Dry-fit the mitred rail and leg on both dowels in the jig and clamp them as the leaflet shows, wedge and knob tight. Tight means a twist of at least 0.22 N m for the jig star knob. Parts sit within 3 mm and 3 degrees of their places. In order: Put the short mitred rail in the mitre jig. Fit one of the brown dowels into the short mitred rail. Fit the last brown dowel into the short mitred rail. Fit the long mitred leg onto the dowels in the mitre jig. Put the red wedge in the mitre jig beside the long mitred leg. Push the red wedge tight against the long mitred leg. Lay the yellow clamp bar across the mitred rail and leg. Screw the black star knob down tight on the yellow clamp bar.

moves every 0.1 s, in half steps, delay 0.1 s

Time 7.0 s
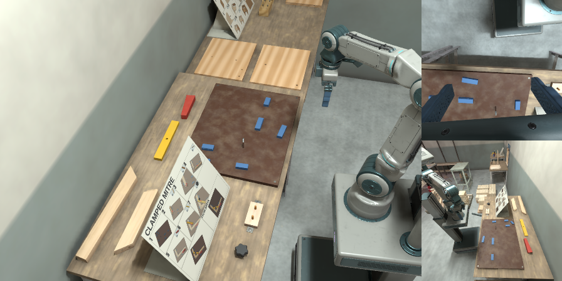C548 R590747529500600501483501401110e638684456

hold
R500496500
R500484500e500484500
R500470500e500468500
R500458500e500458500
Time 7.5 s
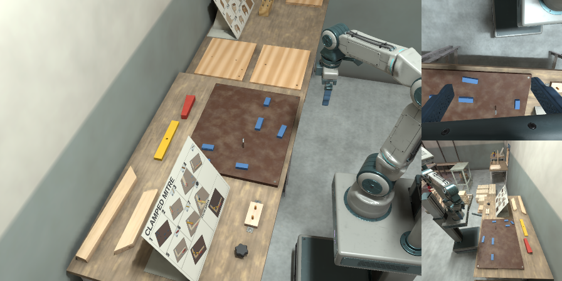C548 R589744529500600501483501401110e638681456

R500448500e500458500
R500446500e500458500
R500454500e500458500
R500460500e500458500
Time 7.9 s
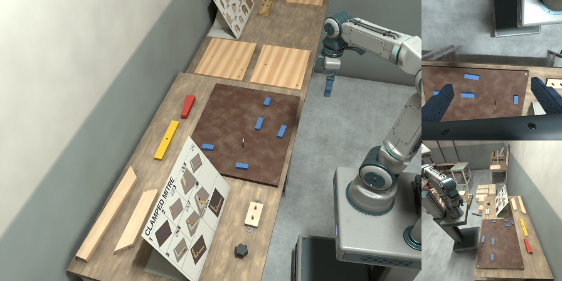C548 R590733529500600501483501401110e638672456

R500462500e500458500
R500460500e500458500
R500458500e500458500
R500458500e500458500
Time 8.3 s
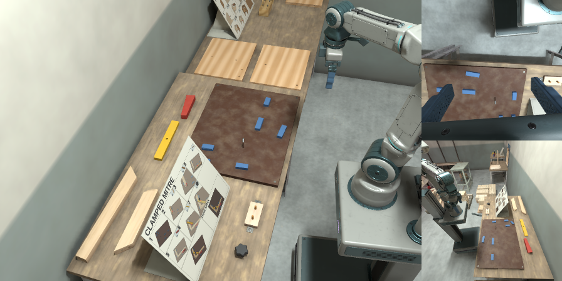C548 R590724529500600500483500401110e638663456

R500460500e500458500
R500466500e500458500
R500478500e498464501
hold
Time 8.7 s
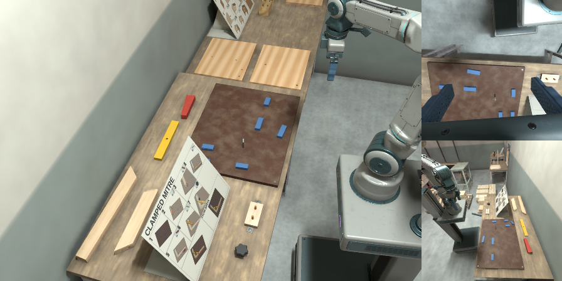C548 R590717529500600501483501401110e638654456

R500498500
hold
hold
hold
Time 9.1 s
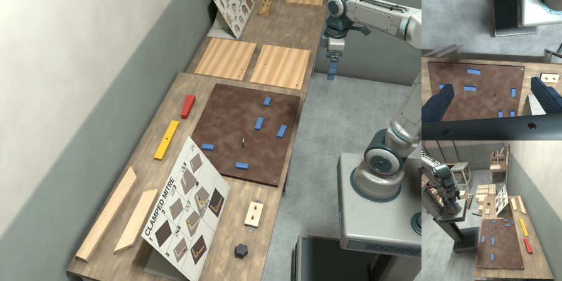C548 R590717529500600500483500401110e638654456

B501500500
B508500500
B518500500
B528500500
B538500500
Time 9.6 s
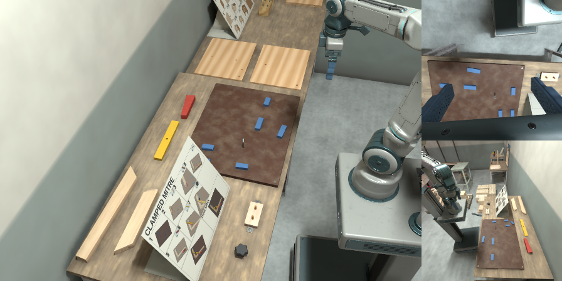C548 R585717530500600501483501401110e632654457

B547500500
B555500500
B561500499
B565500499
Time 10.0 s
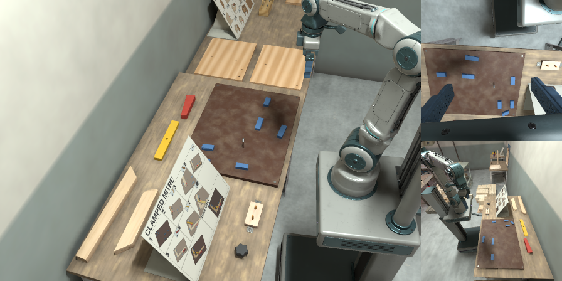C548 R565717533500600501483500401110e610654461

B568500499
B570500500
B570500500
B568500500
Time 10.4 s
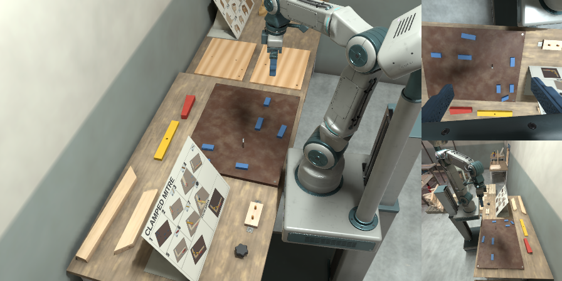C548 R536717538500600500483500401110e581654465

B564500500
B558500500
B552500500
B544500500
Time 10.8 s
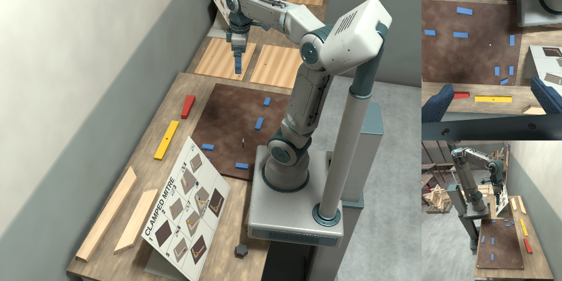C548 R510717542500600500483500401110e556654469

B535500500
B525500500
B514500500
hold
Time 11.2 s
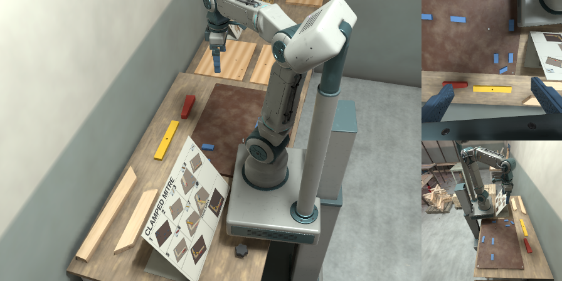C548 R496717544500600500483500401110e544654471

hold
hold
hold
hold
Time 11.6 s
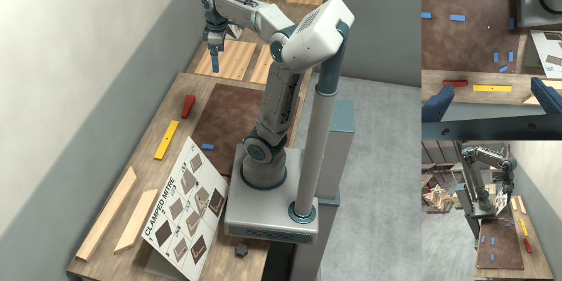C548 R496717544500600501483500401110e544654471

hold
R483516484500504500466
R461534466500510500500
R441552450500516500500
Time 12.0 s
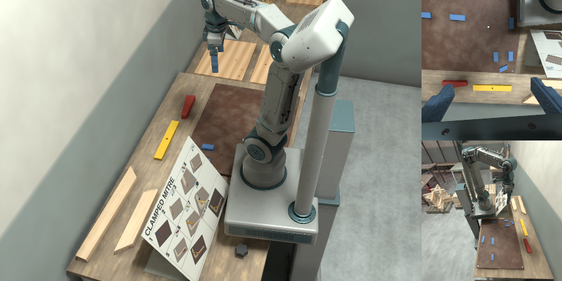C548 R494720542500600500481500402080e544654471

R428564439500520500500
R422572431500524500500
R420574427500528500500
R425574427498530501500
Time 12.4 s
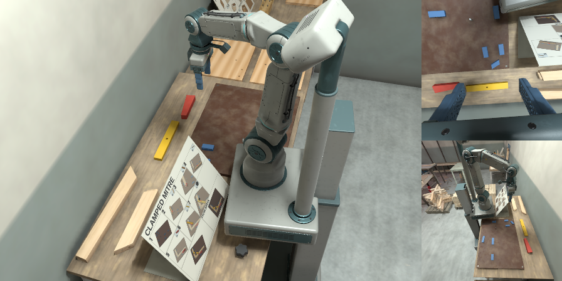C548 R478733529500600501466501406076e541653472

R426576426498530501500
R426576426500532500500
R425576424501534502500
R427578423499538503500
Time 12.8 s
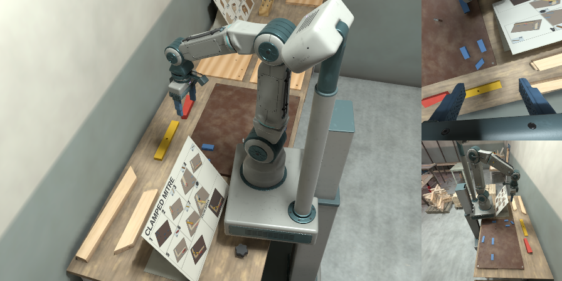C548 R463749514501600501445501416076e530653477

R430580424499540503500
R430580424498540501500
R430580424500540500500
R432582423501544502500
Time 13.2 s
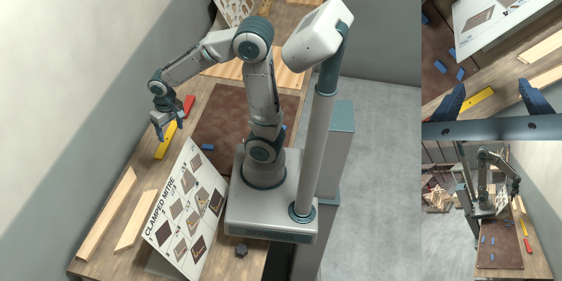C548 R448766498501600500424501435076e512655481

R433584422499546503500
R436584423499546503500
R437586425501548502500
R440588426501550502500
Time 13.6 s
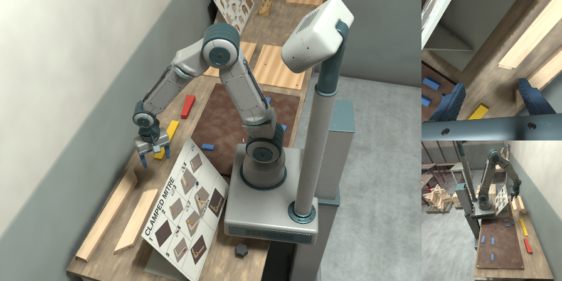C548 R434784481500600500407500464076e490662480

R440590426501550502500
R443594428498552501500
R447596431498552501500
R455594442501548502500
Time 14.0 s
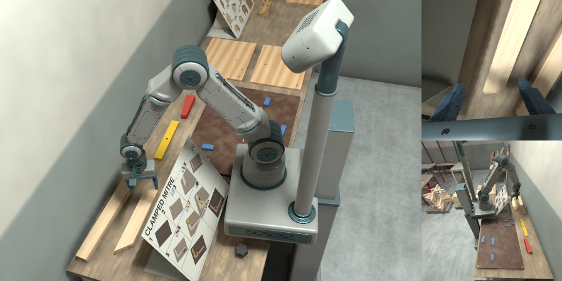C548 R422804466500600500400500501076e470676470

R464586454501542502500
R478570471501530502500
R488552486501520502500
R495528496
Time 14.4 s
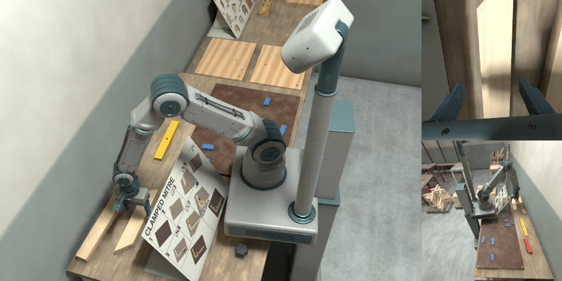C548 R416820457500600500404500527076e460687461

hold
hold
hold
hold
